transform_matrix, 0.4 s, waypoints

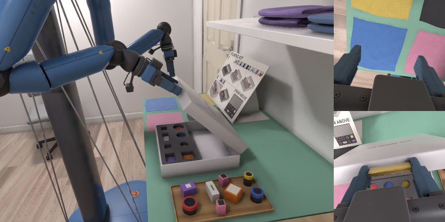R 326 -172 275, 81 0 -58, 0 -100 0, 70. L 371 289 203, 10 0 -99, 0 -100 0, 94. Base. Camera 228 -870 517, 8 90 -43, 99 -12 -6
right matrix: 0.582 -0.001 0.813 0.326 0.000 -1.000 -0.001 -0.172 0.813 0.000 -0.582 0.275; gripper: 0.070
left matrix: 0.995 -0.003 0.104 0.371 -0.003 -1.000 -0.001 0.289 0.104 0.001 -0.995 0.203; gripper: 0.094
base: 0.000 0.000 0.000

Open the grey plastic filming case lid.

right matrix: 0.487 -0.001 0.873 0.467 0.001 -1.000 -0.001 -0.174 0.873 0.002 -0.487 0.342; gripper: 0.067
left matrix: 0.995 -0.003 0.103 0.371 -0.003 -1.000 -0.002 0.290 0.103 0.001 -0.995 0.203
